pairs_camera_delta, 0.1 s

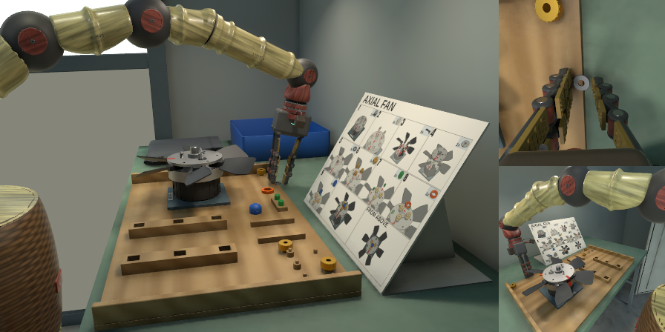R 82 27 1182, -20 95 23, 96 15 22, 26. Base. Camera 387, -3 -96 -28

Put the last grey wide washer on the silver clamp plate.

position x=+0 y=+5 z=+2 rotation rx=+0.0 ry=+0.0 rz=-0.1 | base forward=+0 left=+0 turn_left=+0.0
